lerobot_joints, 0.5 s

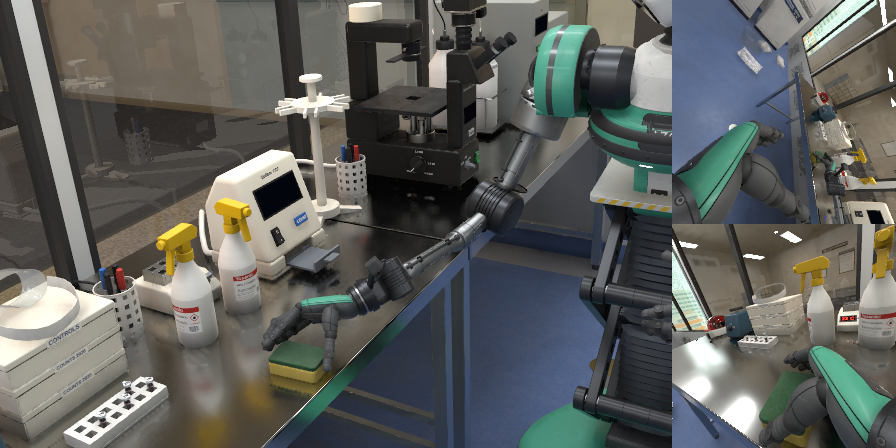R joints 23 18 5 74 -37 -35 113, 657 -473 41, 81 -1 -59, 15 -96 22, 96, tips 15 -12 123, 21 104 125, 4 106 125, -13 107 122, -28 104 102. L joints 15 26 -6 115 74 -59 63, 501 75 220, -5 -99 -13, -93 -1 38, 96, tips 15 12 123, 21 -106 124, 4 -106 125, -13 -107 122, -28 -104 102. Torso joints 228. Camera 1524 229 764, -76 -52 -40, -54 84 -8
{"right_j1.pos": 23.4, "right_j2.pos": 17.6, "right_j3.pos": 5.0, "right_j4.pos": 73.5, "right_j5.pos": -37.2, "right_j6.pos": -35.2, "right_j7.pos": 113.5, "right_grip.pos": 100, "right_thumb_x.pos": 14.8, "right_thumb_y.pos": -12.0, "right_thumb_z.pos": 122.9, "right_index_x.pos": 21.1, "right_index_y.pos": 103.6, "right_index_z.pos": 124.9, "right_middle_x.pos": 3.8, "right_middle_y.pos": 106.2, "right_middle_z.pos": 125.1, "right_ring_x.pos": -12.8, "right_ring_y.pos": 107.2, "right_ring_z.pos": 121.8, "right_little_x.pos": -28.0, "right_little_y.pos": 104.0, "right_little_z.pos": 102.4, "left_j1.pos": 15.2, "left_j2.pos": 26.3, "left_j3.pos": -5.9, "left_j4.pos": 115.2, "left_j5.pos": 73.8, "left_j6.pos": -59.3, "left_j7.pos": 62.9, "left_grip.pos": 100, "left_thumb_x.pos": 15.1, "left_thumb_y.pos": 12.0, "left_thumb_z.pos": 123.1, "left_index_x.pos": 21.1, "left_index_y.pos": -105.6, "left_index_z.pos": 124.2, "left_middle_x.pos": 4.0, "left_middle_y.pos": -106.2, "left_middle_z.pos": 125.3, "left_ring_x.pos": -12.6, "left_ring_y.pos": -106.9, "left_ring_z.pos": 121.5, "left_little_x.pos": -28.1, "left_little_y.pos": -104.4, "left_little_z.pos": 102.2, "t1.pos": 228.1}

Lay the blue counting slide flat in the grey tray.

{"right_j1.pos": 6.8, "right_j2.pos": 33.4, "right_j3.pos": 5.8, "right_j4.pos": 99.6, "right_j5.pos": -5.2, "right_j6.pos": -51.3, "right_j7.pos": 90.8, "right_grip.pos": 100, "right_thumb_x.pos": 14.6, "right_thumb_y.pos": -12.1, "right_thumb_z.pos": 122.9, "right_index_x.pos": 21.1, "right_index_y.pos": 105.3, "right_index_z.pos": 124.5, "right_middle_x.pos": 3.8, "right_middle_y.pos": 106.2, "right_middle_z.pos": 125.0, "right_ring_x.pos": -12.7, "right_ring_y.pos": 107.2, "right_ring_z.pos": 121.9, "right_little_x.pos": -28.0, "right_little_y.pos": 104.1, "right_little_z.pos": 102.6, "left_j1.pos": 15.3, "left_j2.pos": 26.3, "left_j3.pos": -5.8, "left_j4.pos": 115.1, "left_j5.pos": 73.8, "left_j6.pos": -59.3, "left_j7.pos": 62.8, "left_grip.pos": 100, "left_thumb_x.pos": 15.0, "left_thumb_y.pos": 11.9, "left_thumb_z.pos": 123.1, "left_index_x.pos": 21.1, "left_index_y.pos": -105.6, "left_index_z.pos": 124.2, "left_middle_x.pos": 4.0, "left_middle_y.pos": -106.2, "left_middle_z.pos": 125.3, "left_ring_x.pos": -12.6, "left_ring_y.pos": -106.9, "left_ring_z.pos": 121.5, "left_little_x.pos": -28.1, "left_little_y.pos": -104.4, "left_little_z.pos": 102.2, "t1.pos": 228.0}
